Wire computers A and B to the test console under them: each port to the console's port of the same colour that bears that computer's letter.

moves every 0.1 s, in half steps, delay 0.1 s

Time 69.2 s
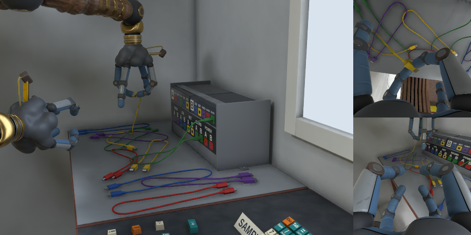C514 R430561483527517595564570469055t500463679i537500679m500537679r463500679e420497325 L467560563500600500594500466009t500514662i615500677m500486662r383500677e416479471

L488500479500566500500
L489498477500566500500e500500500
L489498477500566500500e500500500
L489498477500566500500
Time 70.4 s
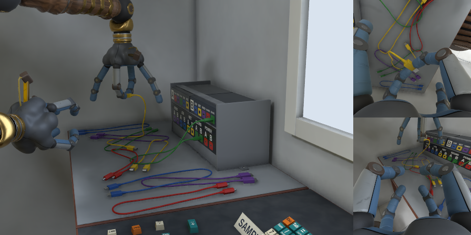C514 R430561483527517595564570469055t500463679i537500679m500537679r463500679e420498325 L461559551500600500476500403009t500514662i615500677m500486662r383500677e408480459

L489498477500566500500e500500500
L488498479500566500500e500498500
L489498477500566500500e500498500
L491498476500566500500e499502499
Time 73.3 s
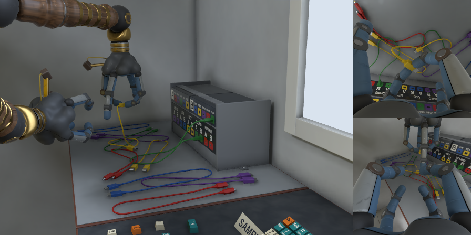C514 R435561500527517595565570469055t500463679i537500679m500537679r463500679e435505339 L459566549500600500404500528009t500514662i615500677m500486662r383500677e405488457

R524486505 Lt500489492m500517487
R539476509 Lt500491493m500515489
R552470517 Lt500492494m501514490
R551476545 Lm501513491
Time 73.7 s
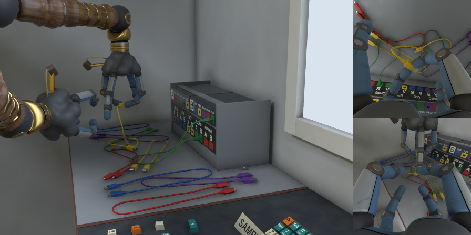C514 R439559501527517595565570469055t500463679i537500679m500537679r463500679e437501341 L459566549500600500404500528009t500514662i615500677m500486662r384500677e405488457

R542486579500500500500e583490604 Lt500493495m500512492r500500499
R539496610e572536616 Lm500511492
R537500625t500503500i497500500m500498500r502500500e565552629 Lt500494496m500511493
R526506602t500505500i494500500m500495500r505500500e557534620
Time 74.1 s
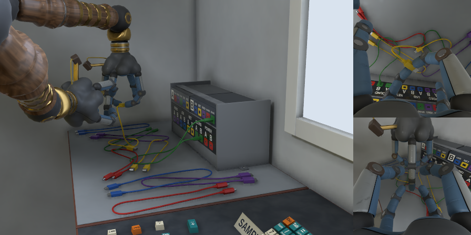C514 R451555518526517595565570469055t500463679i537500679m500537679r463500679e448502355 L459566549500600500404500528009t500514662i615500677m500485662r385500677e405488457

R517510567t500505500e545510596 Lm500510493
R509520538t500505500i494500500m500495500r505500500e527516571
R505532523t500505500i494500500m500495500r505500500 L499500496
R504532516t500505500i494500500m500495500r505500500
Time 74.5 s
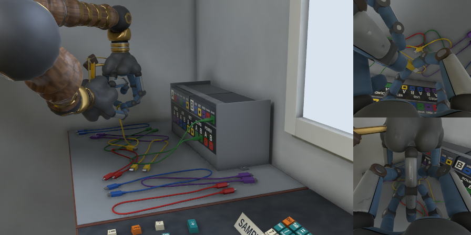C514 R456557536526517595565570469044t500469679i531500679m500532679r467500679e455509370 L459566549500600500404500528010t500514662i615500677m500485663r384500677e405488457

R503528514t500505500i494500500m500495500r505500500
R503520511t500505500i494500500m500495500r505500500
R500512506t500505500i494500500m500494500r505500500
R501504501t500505500i494500500m500494500r505500500
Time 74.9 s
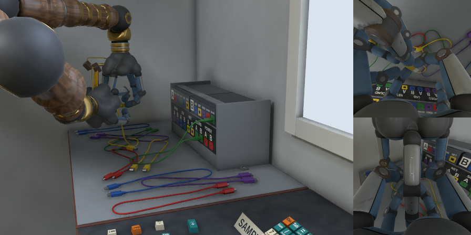C514 R456562540526517595565570469032t500475679i524500680m500527679r473500679e454514374 L459566549500600500404500528010t500514662i615500677m500485663r384500677e405488457

Rt500505500i493500500m500494500r505500500 L499498496
Rt500505500i493500500m500494500r505500500
R499498496t500505500i493500499m500494500r506500500 L499498499
R500498497t500505500i493500499m500494500r506500500 L499498499
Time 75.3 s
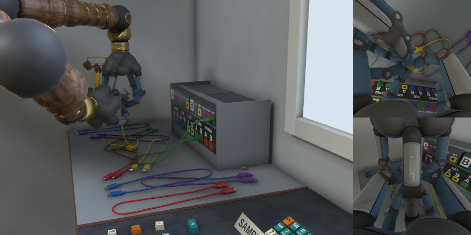C514 R457563541527517595565570469019t500482679i517500680m500520679r479500679e455515375 L459566549500600500404500528010t500514662i615500677m500485663r384500677e405488457

R500498500t500506500i493500499m500493499r506500500
R501500501t500506499i494500499m500493499r506500499 L499498496
R501500501t500506499i494500499m500493499r506500499 L499496496t500495496m501508494
R500500503t500506499m501498499r502500499 Lt500498499m501503498
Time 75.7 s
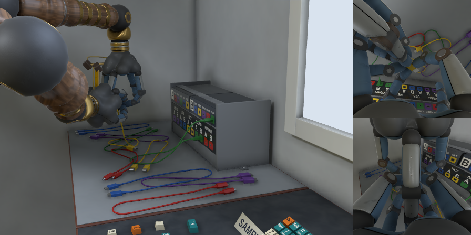C514 R457562541527517595565570469006t500488680i511501680m499514680r485500680e455514375 L459565549500600500404500528010t500515663i615500677m499485663r384500677e405488457

R500500503t500507499i491500500r501500499 L500496494t500501500m501500500
R500500503t500508499i491499499 Lm501499500
Rt500509499 L499498496t500502499m501498499
R499498499t500507498i490498496m500492497r507500497 L497498497t500502499m501497499
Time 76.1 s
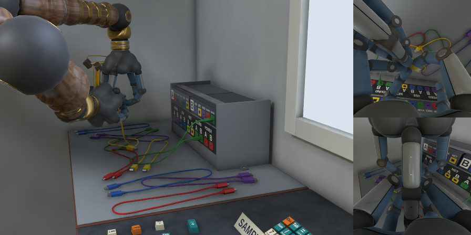C514 R457562542527517595565570469002t500492681i508502683m500513680r485500679e455513376 L459564549500600500404500528012t500516663i615500677m499484663r384500677e405488457

Rt500510493i484498492m500485493r514500493 L499496499t500505500i506500497m501495500r494500498e517488517
Rt500512492i480497490m500482491r517500492 L500488503i517500491m501495500r485500492e522486526
Rt500510493i483498491m500485492r514500493 L503478511i520500489r483500490
L504466518i518500488m500499500r484500490
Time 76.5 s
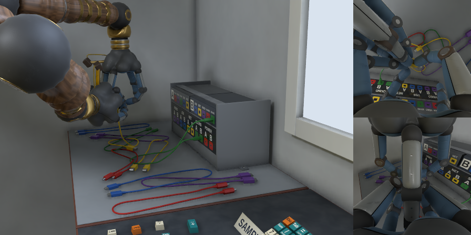C514 R457561542527517595565570469000t500492681i507502682m500512680r487499679e456513377 L459563549500600500404500528021t500520663i622500674m500480662r378500674e406486457

L505458520i512500491r486500491
L508442526i509500493r489500492
Rt500511494e512494524 L509430533i510500491r492500494e539458549
L511426534i505500496e540452550
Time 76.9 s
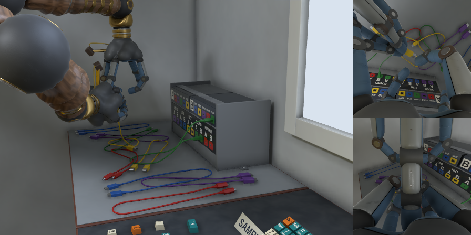C514 R457561542527517595565570469000t500492681i507502682m500511680r487499679e455513376 L461553555500600500404500528023t500521663i639500663m500479662r358500661e409482461

L509432533i503500497
L507448524
L504464516
L501482507
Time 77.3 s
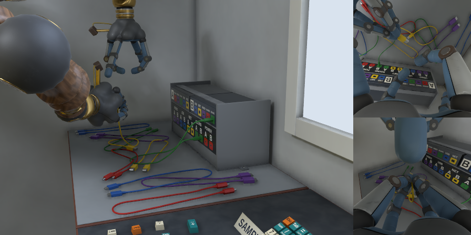C514 R457561542527517595565570469000t500492681i507502682m500511680r487499679e456513376 L463539562500600500404500528023t500521663i645500658m500479662r355500658e414473467

hold
hold
hold
R500500497499502499500 L499498496
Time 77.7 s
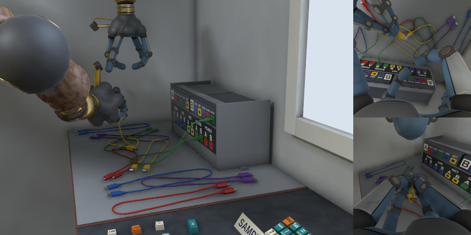C514 R457561542527517595565570469000t500492681i507502682m500511680r487499679e456513376 L463536563500600500404500528023t500521663i646500658m500479662r354500658e414472468

R501502504496514490500 L500484497
R503504511493528481500e528500587 L500468500500496500500
R502508517491538473500i482498491r514501493e516534604 L500454503500484500500
R502512517488546467500t500513492i480498489m500484490r516501491e506558622 L501446501500474500500
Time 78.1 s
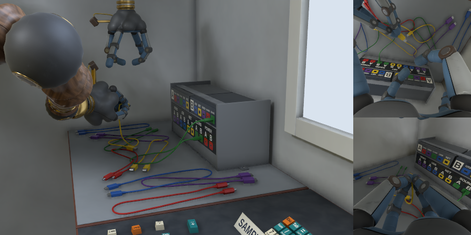C514 R459561544541517590566562458000t500492681i507502682m500511680r487499679e458512383 L463532564500600500403500525023t500521663i646500657m500479662r355500658e414470468

R504512518487552466500t500514492i478498488m500482490r518501490e494574638 L501452501500460500500
R504512521485554464500e478586654 L503468503500446500500
R505514523487556463500 L503484503500438500500
R507516524487558463500 L503494500500436500500e518498530
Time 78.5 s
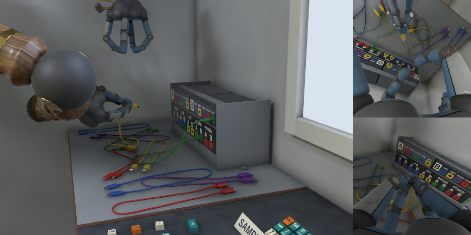C514 R461563548574510567559540429000t500492680i506503682m500511680r487499680e457526406 L464522565500600500400500491023t500521663i646500657m500479662r354500658e415466470

R519516529487556463500 L503498500500436500500
R536516532487550466500 L501500501500436500500
R556514529491536476500 L501500501500436500500e519504532
R573512527496520487500 L501502499500436500500
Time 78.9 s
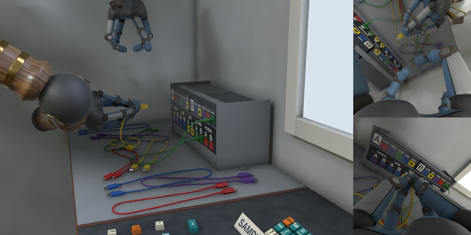C514 R469566554594494535535519408000t500492680i506503682m500511680r487499680e448539435 L465522566500600500417500444023t500521663i646500657m500479662r354500658e416467471

R577510523 L500500497500442500500
R575508520 L500500497500452500500e516498529
R562508515 L500500500500470500500
R545506512
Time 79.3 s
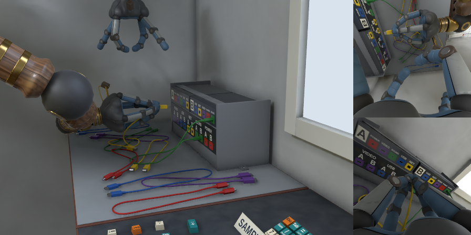C514 R485568559595490529530517406000t500492680i506503682m500511680r487499680e446538443 L465522566500600500446500416023t500521663i646500657m500479662r354500658e416468472

R527502508
Ri480497489m500483490r517501490
R502500496t500511494i484497492m500487493r513501493
hold
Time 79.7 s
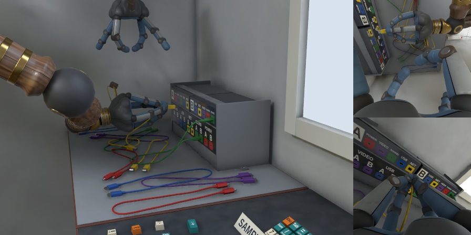C514 R490569561595491530531517406000t500492680i506503682m500511680r487499680e447537444 L465522567500600500447500415023t500521663i646500657m500479662r354500658e417468472

hold
R514500503501500501500
R527500508506500503500
R532498508506500503500
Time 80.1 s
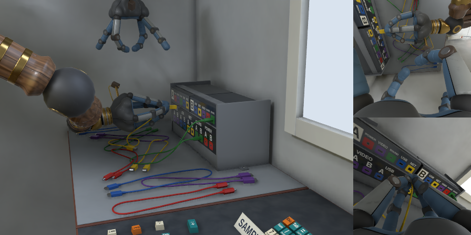C514 R492569562595491529531518407000t500492681i506502682m500511680r487499680e447537444 L465522567500600500447500415023t500521663i646500657m500479662r354500658e417468472

R528500506504500504500
R521500505
R513500502
R508498500
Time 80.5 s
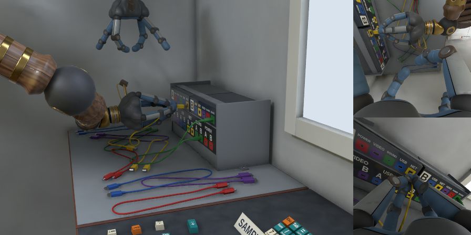C514 R498569564595493529530521407000t500492680i506502682m500511680r487499680e447536445 L465522567500600500447500415023t500521663i646500657m500479662r354500658e417468472

R510498499i483498491m500486492r514501492
R514500500t500513493i481498490m500485491r516501491
R517500500t500514492i479498489m500483490r517501490
R518500499i479498488r518501490
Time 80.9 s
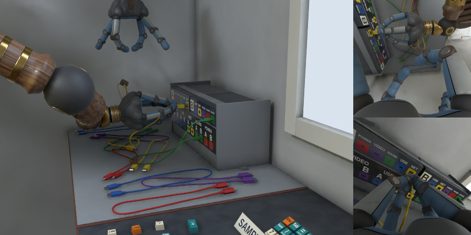C514 R498569564595493529530521407000t500493680i506502682m501511680r487499679e447536445 L465522567500600500447500415023t500521663i646500657m500479662r354500658e417468472

hold
hold
hold
R507498496
R496498493
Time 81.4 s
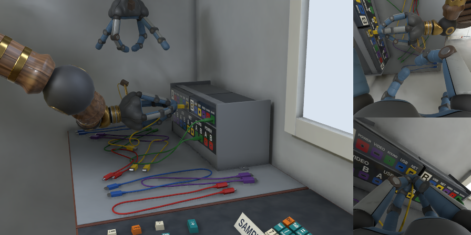C514 R498569564595493529530521407000t500493680i506502682m501511680r487499679e447536445 L465522567500600500447500415023t500521663i646500657m500479662r354500658e417468472

R493498493
R494496494
R499494496t500510494i484498491m499487492r513501493
R504496499501500499500
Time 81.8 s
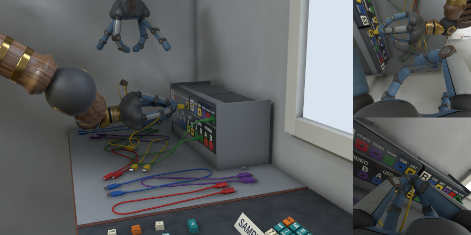C514 R498568563595493529530521407000t500493680i506502682m501511680r488499679e447536444 L466522567500600500447500415023t500521663i646500657m500479662r354500658e417468472

R508500500
R511502500t500511494i483498491m499486492
R516500499t500512493i481498490m499484491r515501492
R518500499t500513493i479498489m499483490r516501491
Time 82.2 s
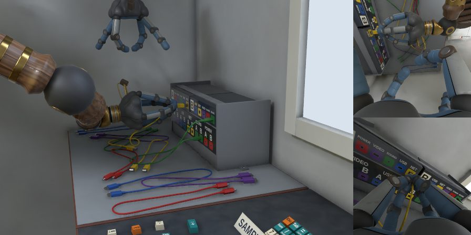C514 R498568564595492529530522407000t500493680i507502682m501511680r488499679e447536445 L465522567500600500447500415023t500521663i646500657m500479662r354500658e417468472

Rt500513492i478498488r517501490
Rm499482490
hold
hold
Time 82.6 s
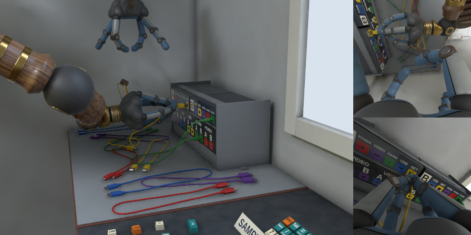C514 R498568564595493530530522407000t500493680i505502682m500511679r487497679e447536445 L465522567500600500447500415023t500521663i646500657m500479662r354500658e417468472

hold
R506498492
R497498489
R493500490
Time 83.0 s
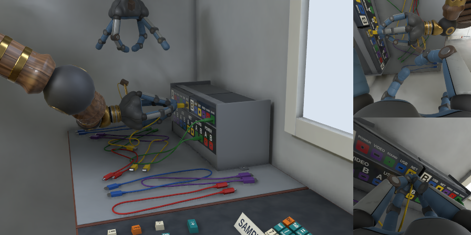C514 R498568564595493529530522407000t500492680i506501682m500510679r487497679e447536445 L465522567500600500447500415023t500521663i646500657m500479662r354500658e417468472

R493502493
R494504494t500511494i484499491m501487493r513503493
R499504496
R506504497
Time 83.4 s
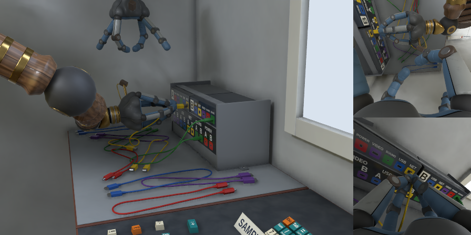C514 R498569563595493529530522407000t500492680i506501682m499511679r487497679e447536444 L466522567500600500447500415023t500521663i646500657m500479662r354500658e417468472

R510502499
R508500500
R511500500i484498492r514503492
R514500500t500512493i482498490m501485491r516503491
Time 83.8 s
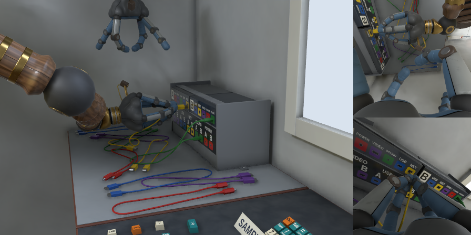C514 R498569563595492529530522407000t500493680i505502681m499511680r487497680e447536444 L465522567500600500447500415023t500521663i646500657m500479662r354500658e417468472

R517500500t500513493i481498490m501483490r517503490
Ri480498489r518503490
R517498500
hold
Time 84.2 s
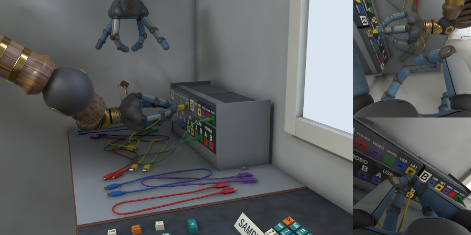C514 R498569563595493529530522407000t500494680i505503682m500511679r487497680e447537445 L465522567500600500447500415023t500521663i646500657m500479662r354500658e417468472

R518498499
hold
R511498497
R504498496i478498488
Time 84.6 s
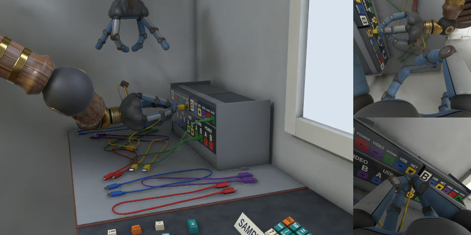C514 R498570563595493529530522407000t500493680i507502682m500511679r488497679e447537445 L465522567500600500447500415023t500521663i646500657m500479662r354500658e417468472

R500498494
R493498493t500514492
R479496490
R466498485t500512493i481498490m500485491r515503492
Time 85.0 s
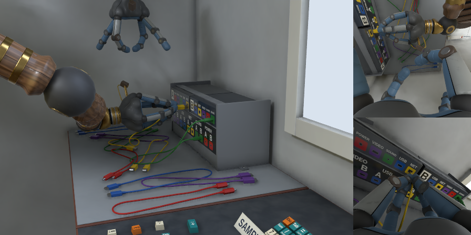C514 R498570563595493529530522407000t500493680i508502683m500511680r488497679e447537444 L465522567500600500447500415023t500521663i646500657m500479662r354500658e417468472

R464500485t500510494i484498492m500487493r513503493
R471500487
R483500491
hold
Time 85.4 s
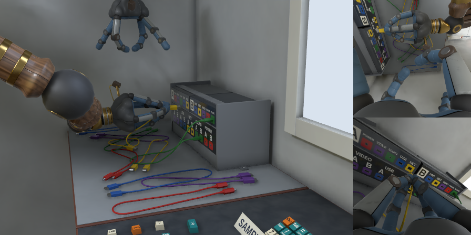C514 R491569561595493529530522407000t500493680i506503682m500511680r487497680e447538442 L465522567500600500447500415023t500521663i646500657m500479662r354500658e417468472

hold
R513498505499496501500
R525494509497492506500
R531492509497492506500t500511494i483497491m500486492
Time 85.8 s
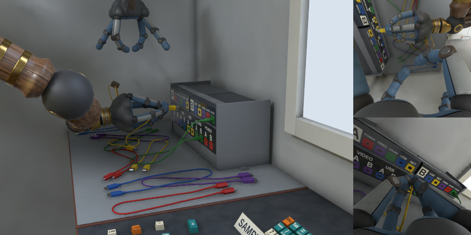C514 R491569561595493530531521407000t500493680i506503682m500511680r487497680e447538442 L465522567500600500447500415023t500521663i646500657m500479662r354500658e417468472

R527494508497494506500
R518498505i484497492
R513500502t500510494
R508500500500498500500
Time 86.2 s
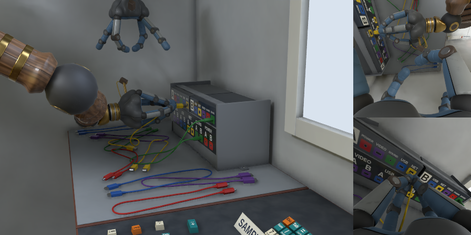C514 R498568563594497534534521408000t500493680i506503682m500511680r487497680e449535440 L465522567500600500447500415023t500521663i646500657m500479662r354500658e417468472

R508498500
R513498499t500511494i483497491m500485492r515503492
R514500500t500513493i481498490m500484491r516503491
R516500499i479498489m500482490r518503490
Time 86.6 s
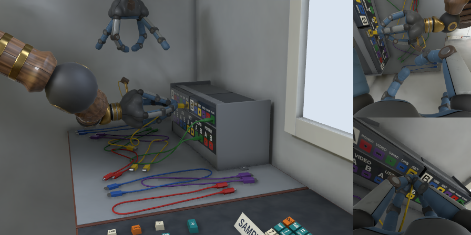C514 R498568564594498535535521409000t500493680i506502682m500511680r487497680e450534440 L465522567500600500447500415023t500521663i646500657m500479662r354500658e417468472

hold
Rt500513492
hold
hold
R518498499513500502500t500515491i476498486m500479487r521503488
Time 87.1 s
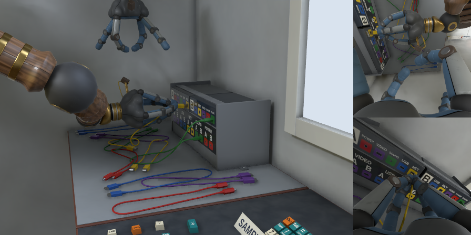C514 R498568564594498535535521409000t500493680i506502682m500512680r487497680e450534440 L465522567500600500447500415023t500521663i646500657m500479662r354500658e417468472

R520498498521500505500t500522486i466498478m500470479r529503480
R520498498504500502500t500523485i464498476m500468477r531503478
R521500499483502494500
R523500500476502490500
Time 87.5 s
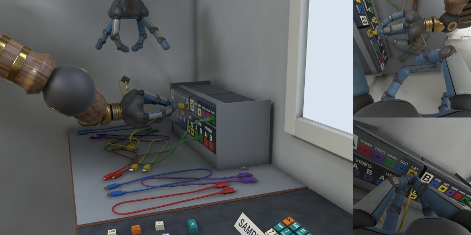C514 R498568564594498535535527410000t500493680i505502681m500512680r487497680e449535440 L465522567500600500447500415023t500521663i646500657m500479662r354500658e417468472

R524498499478500491500
R527496499494500497500
R528498501514500503500
R527498499516502502500
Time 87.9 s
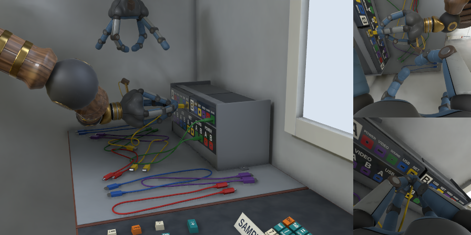C514 R499568564593499536535514408000t500493680i505503681m500512680r487496680e450533441 L465522567500600500447500415023t500521663i646500657m500479662r354500658e417468472

hold
R528498501
R527498499501500499500
hold
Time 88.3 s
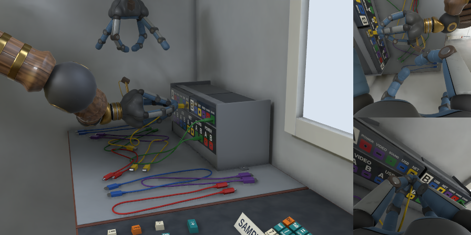C514 R499568564594498535534521408000t500494680i505503681m500512680r487496680e449534441 L465522567500600500447500415023t500521663i646500657m500479662r354500658e417468472

R524498499
R514498497
R504498493
R495498491
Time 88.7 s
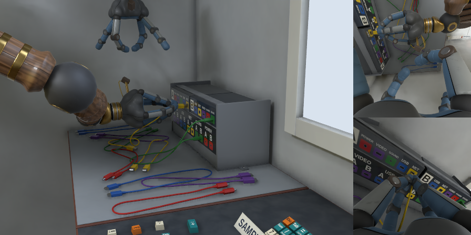C514 R499568564594498535534521408000t500493680i505503681m499512680r487496680e450534441 L465522567500600500447500415023t500521663i646500657m500479662r354500658e417468472

R489496491
R490496493t500518488i471496482m503472482r525506484
R497496494t500516490i475496485m504475484r522506486
R504498496m504475484
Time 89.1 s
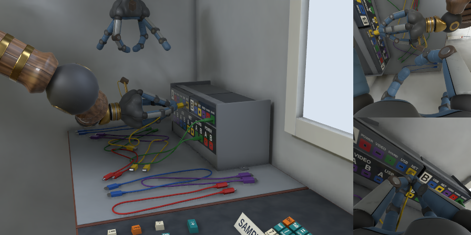C514 R498568563594498535534521408000t500494679i503505681m496513680r488494679e450535440 L466522567500600500447500415023t500521663i646500657m500479662r354500658e417468472

R507500499
R508500500t500518489i472494483m506472482r526506484
R510500502t500520487i469494480m507469479r529506481
R514500500t500522486i466494478m507466477r531506479
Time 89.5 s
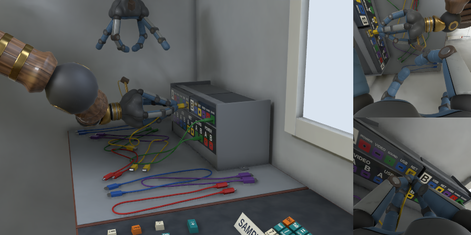C514 R498568563594498535535521409000t500494679i504506681m493514681r487494680e450534440 L465522567500600500447500415023t500521663i646500657m500479662r354500658e417468472

R516500499t500522485i466494477
R516500499r531507479
hold
hold
